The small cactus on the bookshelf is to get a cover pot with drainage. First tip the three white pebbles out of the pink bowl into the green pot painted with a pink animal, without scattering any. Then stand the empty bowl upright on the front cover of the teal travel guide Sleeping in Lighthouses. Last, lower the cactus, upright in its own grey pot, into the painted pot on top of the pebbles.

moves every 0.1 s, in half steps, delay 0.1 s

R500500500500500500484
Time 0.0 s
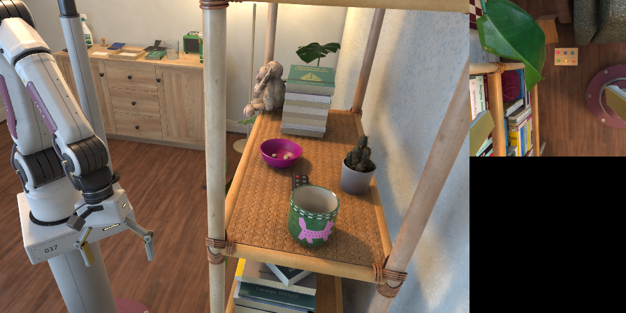C532 R436666385517597481402518503144

R507494504498498499500
R515486510496494498500
R532472521493486496500
R547458531489478495500
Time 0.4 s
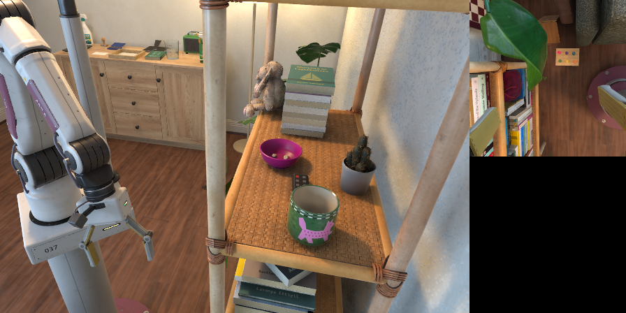C532 R438665386518596480402518501128

R564442541484472492500
R578430550480466490500
R587422555479462489500
R591420559479462489500
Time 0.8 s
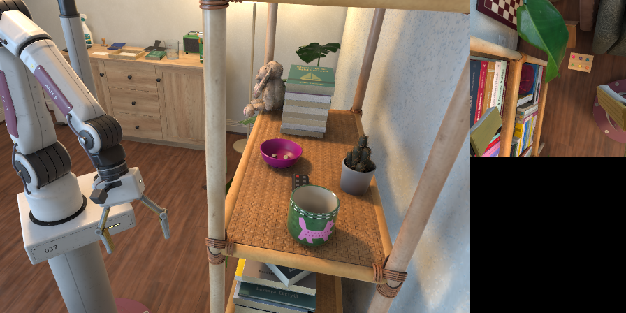C532 R449655393525593475404521482128

R593418560477462488500
R593418560478462487500
R593418560478460487500
R593418560477460488500
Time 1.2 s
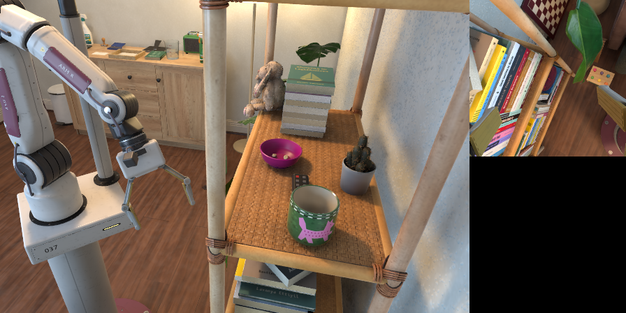C532 R464641403538587469412523458128

R593416560475462487500
R593418560475462487500
R593418560476464486500
R596418559475464487500
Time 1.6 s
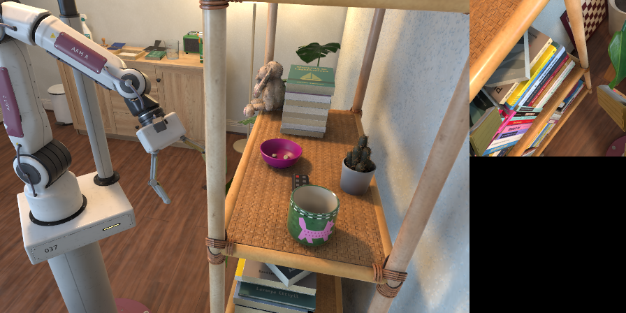C532 R480627414550580467425521437128

R596418559473464487500
R596418559473464487500
R596420557474466485500
R599422557474466485500
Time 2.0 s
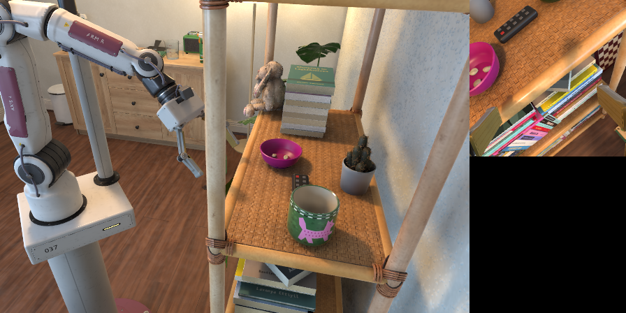C532 R496613424563571467442514420128

R603426554474468485500
R608434552474468485500
R606450542478472487500
R601472526481478488500
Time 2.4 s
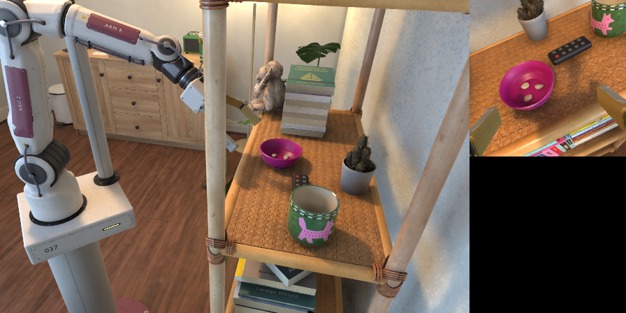C532 R514601433574560469458505409128

R584492511487486491500
R564508498
R538512495
R519510494
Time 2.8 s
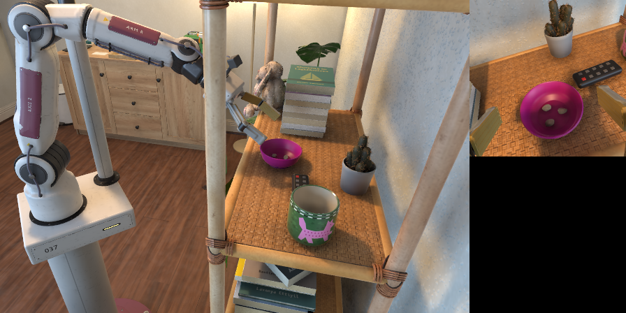C532 R527600435578555471466500406128

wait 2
R500500500
hold
R500502500500500500496
R505510498
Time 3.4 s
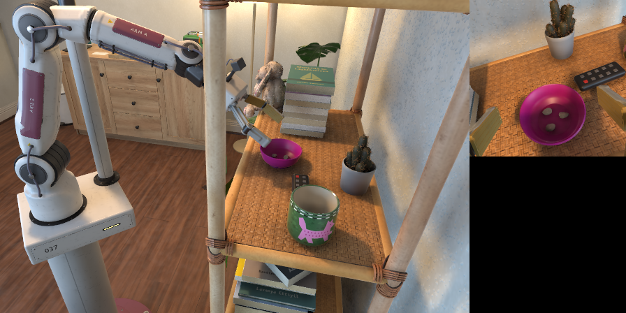C532 R529600435579554471466500406128

R511522496
R520538492
R525548490
R528552489
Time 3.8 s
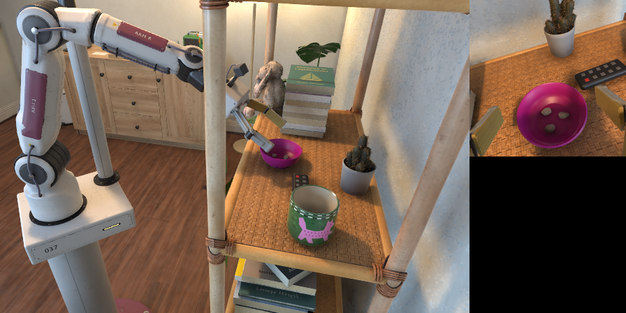C532 R531604434579554471466500406124

R525548490
R520540492
R516530495
R509518496
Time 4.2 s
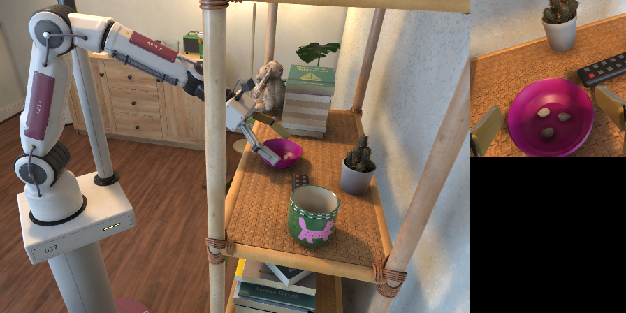C532 R535612432579554471466500406124

hold
hold
R500500500500498500479
hold
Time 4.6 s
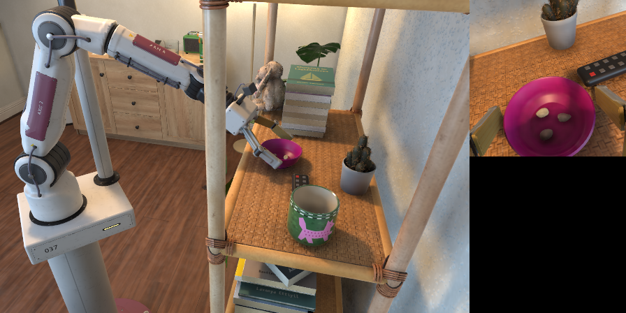C532 R536614432579554471466500406124

hold
hold
hold
hold
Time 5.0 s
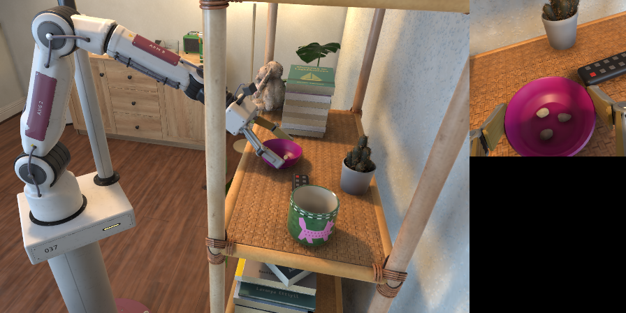C532 R536614432579554472467500406107

R500500500500500500493
R500500500500500500504
hold
hold
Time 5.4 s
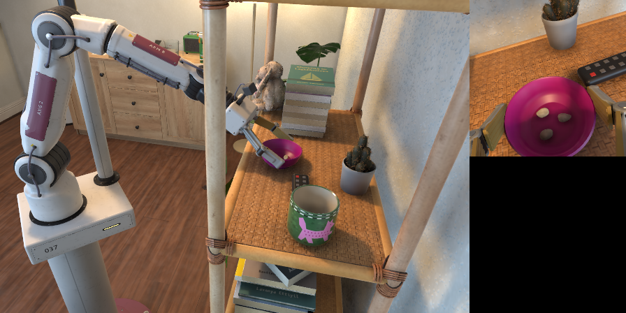C532 R536614432579554472467500406107

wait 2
R500488500
R501474498500502500500
R503454490506506496500
R506440479513510496500
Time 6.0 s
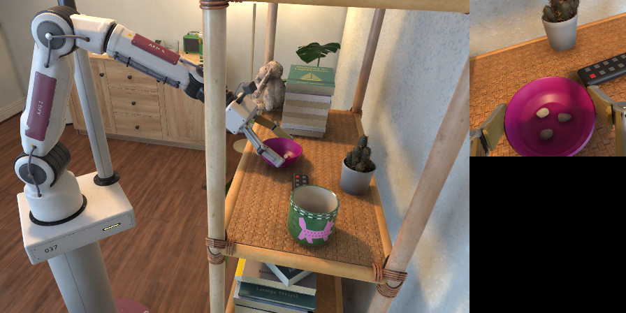C532 R536612432579554472466500406107

R512432454521514493500
R518432433525518490500
R523440415526520488500
R524450404526520488500
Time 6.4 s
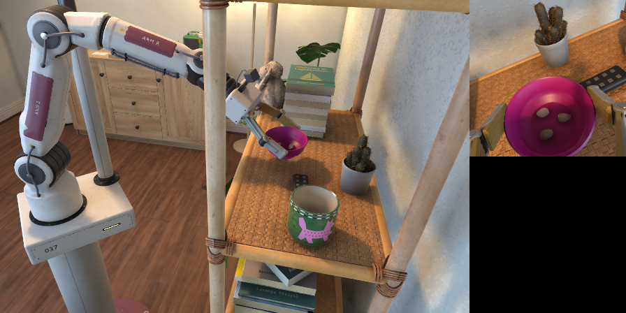C532 R538602426579555472460511409107

R524458398523520489500
R525462396523518489500
R524470403521518490500
R522474412518516491500
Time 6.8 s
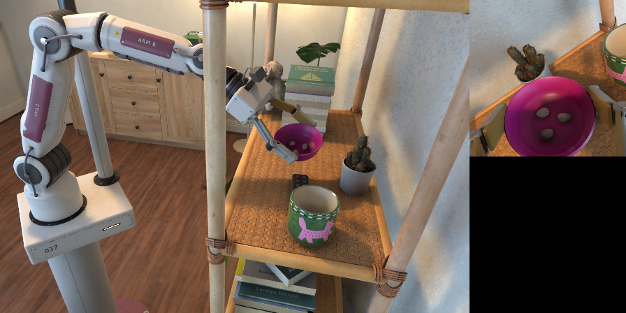C532 R542594409579554471451526417107

R516480432514512494500
R512484450510508494500
R507492472
R505496487
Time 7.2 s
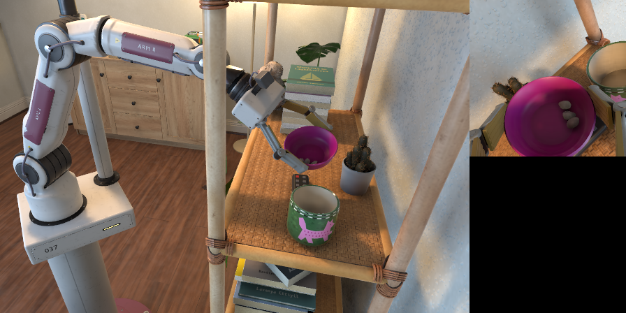C532 R545590396578554470446536424107

hold
hold
hold
R501498494507504499500
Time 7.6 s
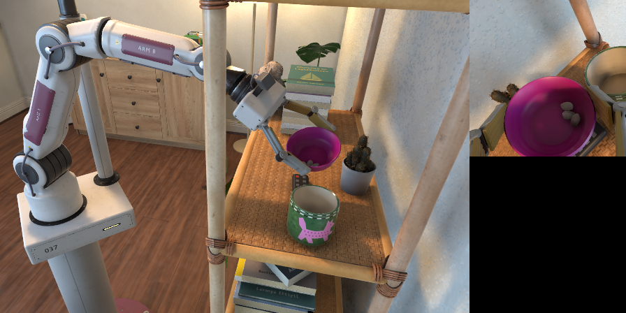C532 R546590395579554470446537425107

R504496484513508497500
R508494471521516495500
R513490462528522494500
R513490457532526494500
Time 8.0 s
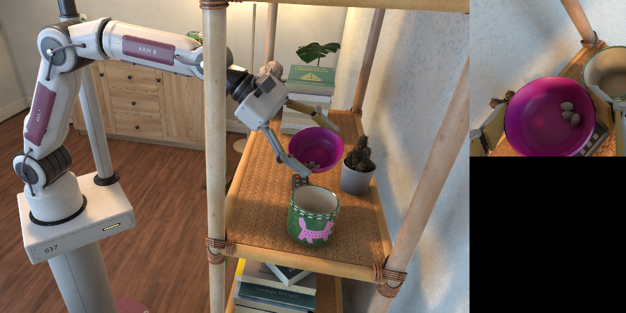C532 R547589392578555470442544431107

R514488455535528493500
R513490457537530494500
R511490461537532494500
R509490464535532493500
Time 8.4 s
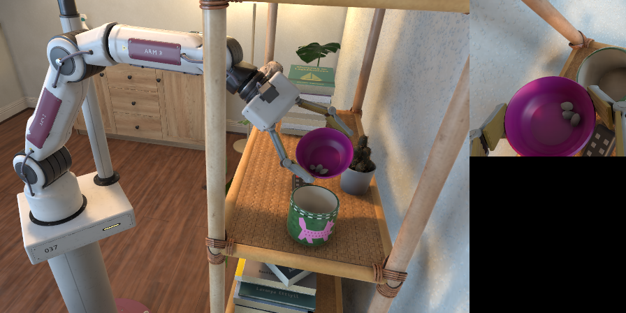C532 R549587384575559469434558452107

R508492466535534493500
R505494467534534490500
R505494469534534490500
R503494472532534489500
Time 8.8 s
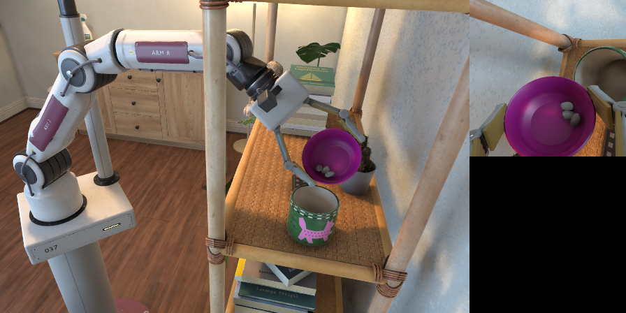C532 R550586378571562467430569479107

R502496474532534489500
R500496478529534488500
R499496479527534487500
R497496483525532486500
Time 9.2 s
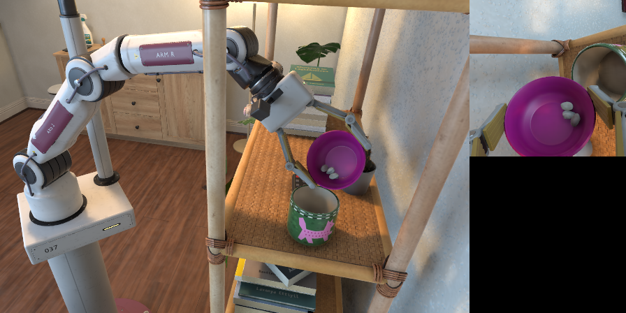C532 R550586374568564465434574506107

R495498484525532486500
R494500486523530485500
R493498487522530484500
R492498489520528483500
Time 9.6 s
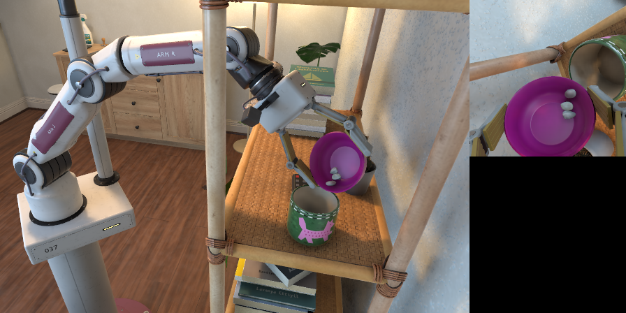C532 R550585371567563461444577529107

R491498491517528484500
R491498491515526483500
R492500494515526483500
R490500493514526480500
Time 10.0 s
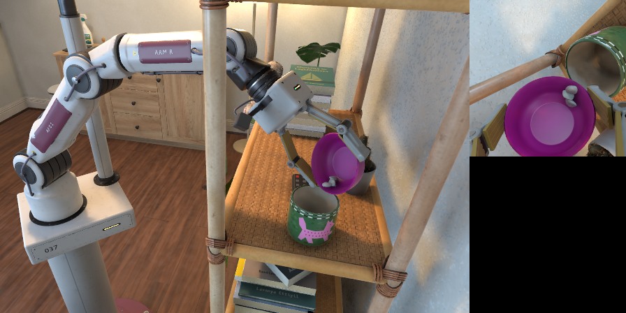C532 R548585370567561457457578545107

R490500493514526480500
R489498495513526479500
R489500495511526479500
R488500496509524478500
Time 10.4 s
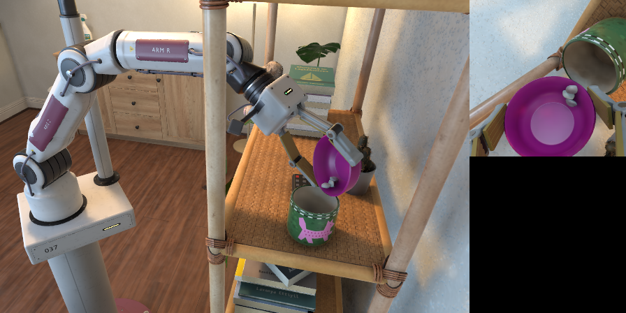C532 R547585369566557452475578557107

R488500496507524477500
R488502496508524475500
R487500498506524474500
R487502498505524473500
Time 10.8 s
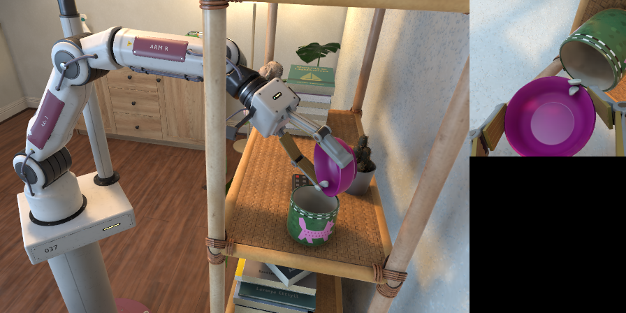C532 R545585368566550445494577563107

R487500500504524475500
R488502501502524474500
R488500501500522473500
R488500501498518477500
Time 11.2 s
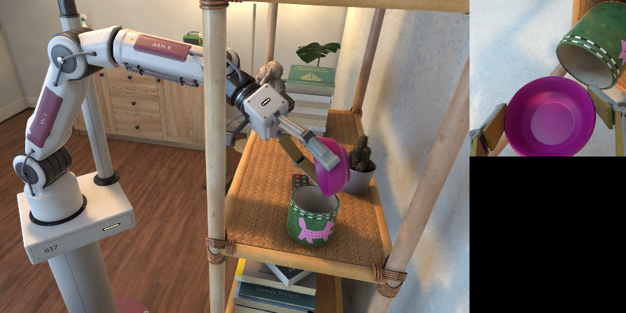C532 R542585368565541436515575564107

R492498503498514481500
R495500502499510488500
hold
hold
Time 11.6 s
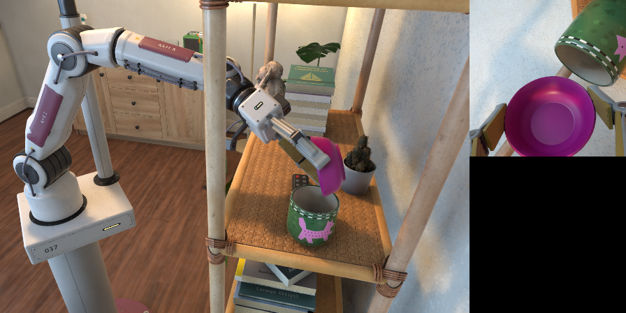C532 R541585368564534431528574562107

hold
hold
hold
R501498507496496503500
R503496517495492506500
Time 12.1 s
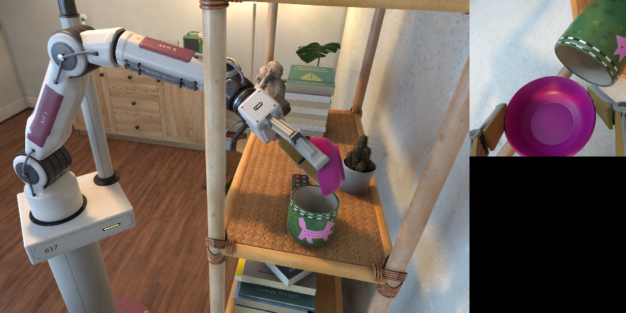C532 R541585368563534430528574561107

R506492532490486511500
R509488545487482518500
R511484559480476521500
R511482566478474525500
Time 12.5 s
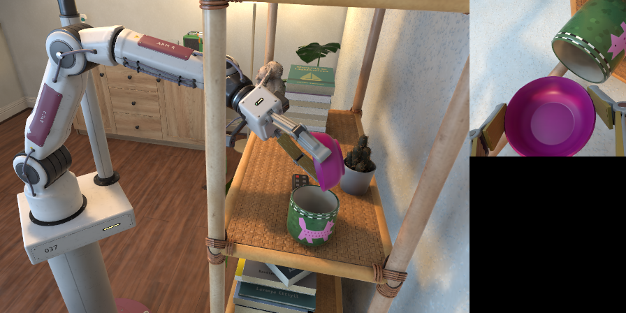C532 R542584372566534433520578559107

R511484571476472526500
R512484573475470528500
R512484573473470527500
R512486573474470525500
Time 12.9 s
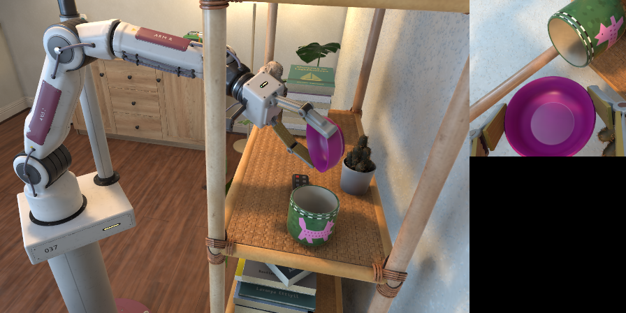C532 R544581384571535439499587549107

R513488572472470524500
R513486572472468524500
R513484572470468523500
R513484572471468521500
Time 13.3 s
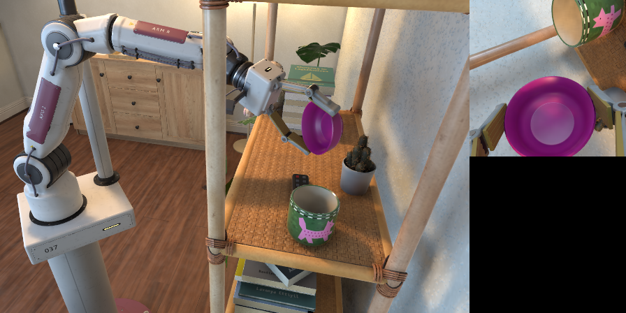C532 R546579396576537446478592532107

R512486573471468521500
R512486573470470520500
R512486573470470520500
R513486572470468520500
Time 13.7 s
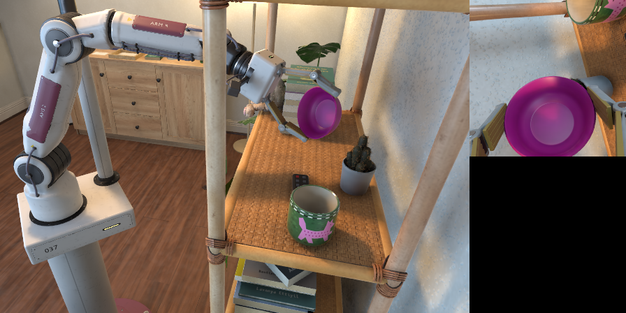C532 R548577409580538454462592510107

R511486571470468519500
R511486571469468518500
R511486571467468517500
R513486572467468517500
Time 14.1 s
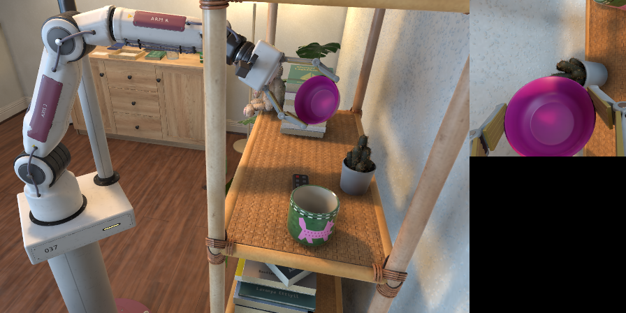C532 R550574421583540462452587486107

R513486572468468515500
R512488573468468515500
R511486572469468513500
R511488572467468512500
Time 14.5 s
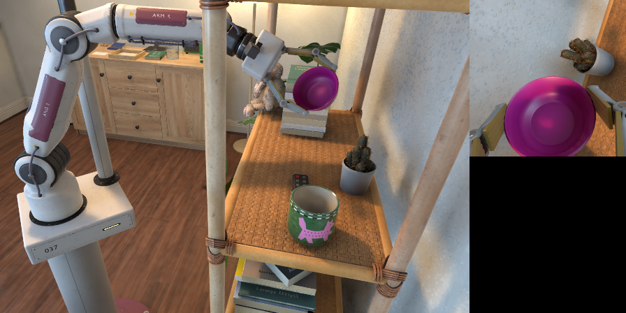C532 R552572433586541470449577460107

R511488571467468512500
R511488571467466512500
R513490572467466512500
R512490573468466511500
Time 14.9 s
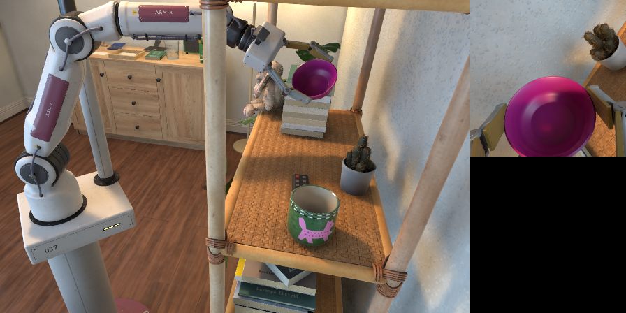C532 R554570445588543478453563438107

R512490573466468510500
R512490573467468508500
R512492573467466508500
R511496575467466508500
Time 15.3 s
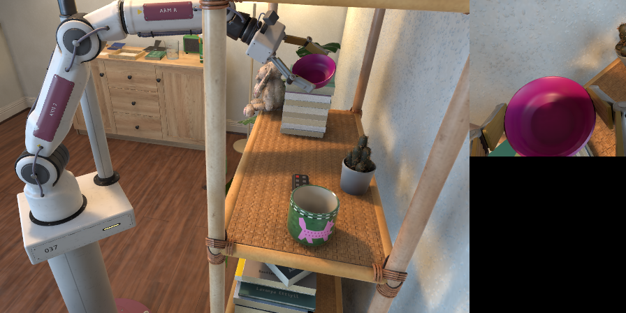C532 R556568458588545486464546419107

R511496575467466508500
R512498578467466508500
R514504579467466508500
R514506579467466508500
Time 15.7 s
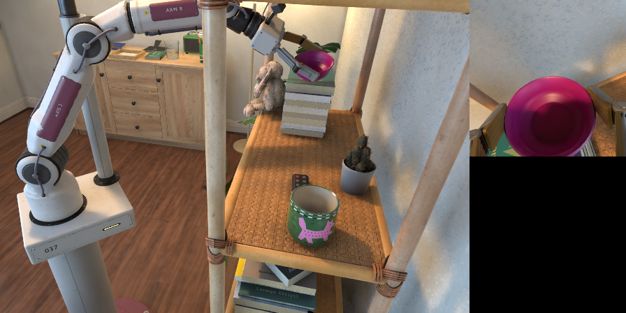C532 R558567470588547494480527406107

R513510581469466509500
R513514581470470510500
R511522575478476509500
R510528565483484507500
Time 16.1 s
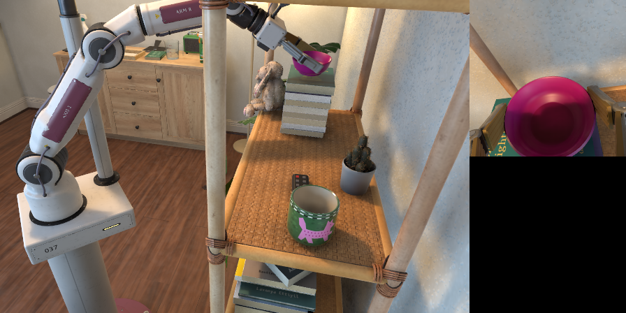C532 R560569484586551502498508400107

R507530544491490504500
R504528524
R501520507
hold
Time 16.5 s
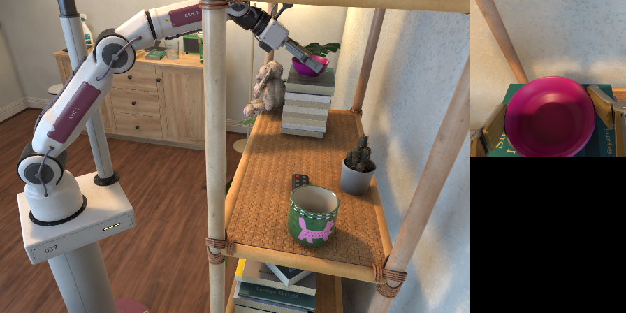C532 R561574493584554504505500400107

R499504502
hold
hold
R500504500500500500523
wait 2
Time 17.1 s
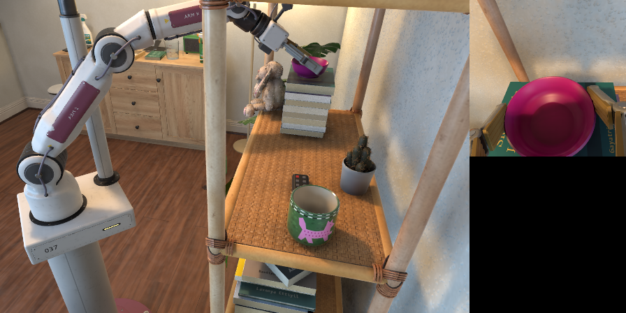C532 R561574493584554504505500400107

hold
hold
hold
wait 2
R489492499
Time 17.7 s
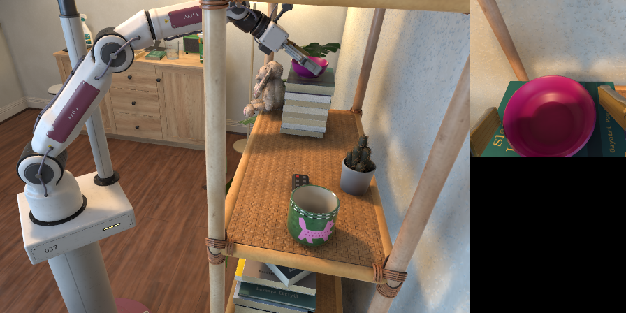C532 R561575493584554504505500400130

R476484499
R452476498501502498500
R436474494502504496500
R420478485505508494500
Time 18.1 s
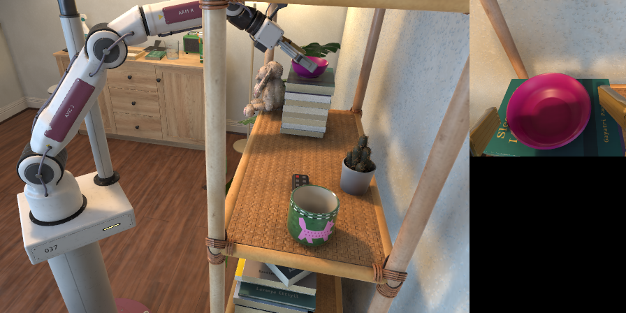C532 R556572493584554504505500400130

R415486473506510492500
R417492451507518490500
R422494423507524490500
R439498395507532490500
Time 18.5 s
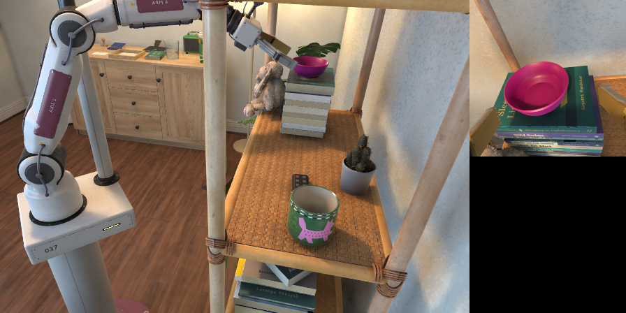C532 R543570487587549500497504400130

R460502375506538492500
R486512368504542493500
R505520366501544494500
R522530368499546493500
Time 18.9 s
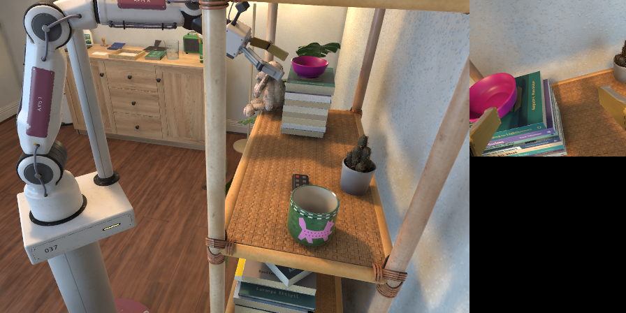C532 R536570467588544482477508403130

R535538372498546495500
R546548378495544497474
R552556383491542500500
R555564391490538502500
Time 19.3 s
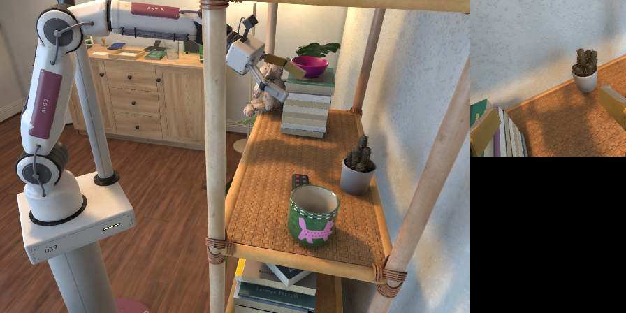C532 R542577445582542460453508412130

R561570396490538502500
R563568406491534504500
R562562417491528504500
R553548435494520504500
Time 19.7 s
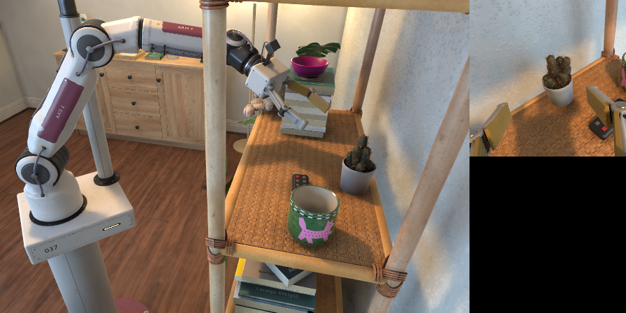C532 R553588428570541442435502424104

R542536452497512501500
R529522470
hold
R507504495
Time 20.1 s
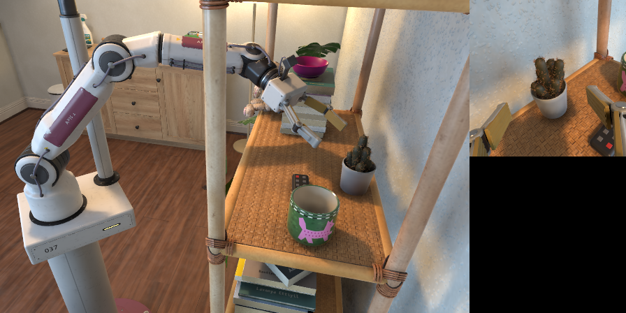C532 R559594420565541436430500429104

hold
hold
hold
R509506491500500500496
R519512480
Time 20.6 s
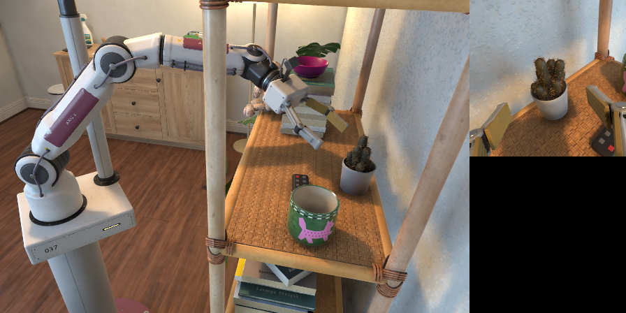C532 R560595419565541436430500429104

R536524464
R548530455
R553534448
R552532450
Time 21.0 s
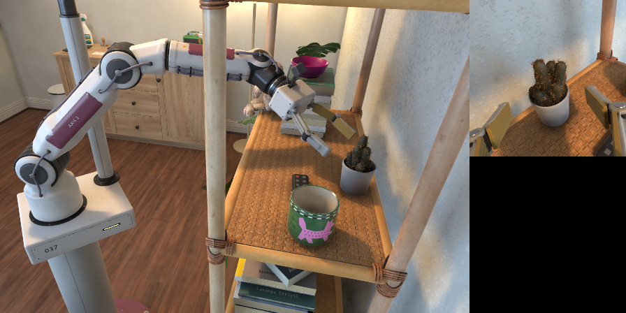C532 R565598415565541436430500429100

R542526456
R533520470
R519510480
hold
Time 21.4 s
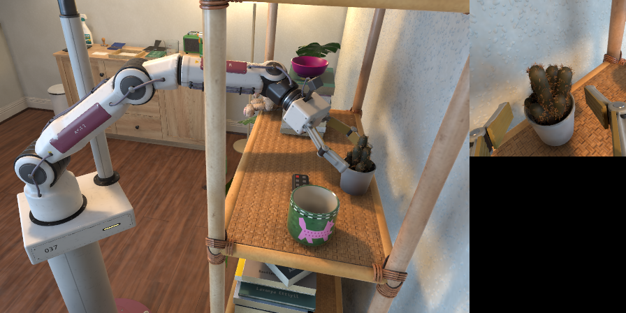C532 R572602407565541436430500429100

hold
R500500500498500499468
hold
R500500500500500500500
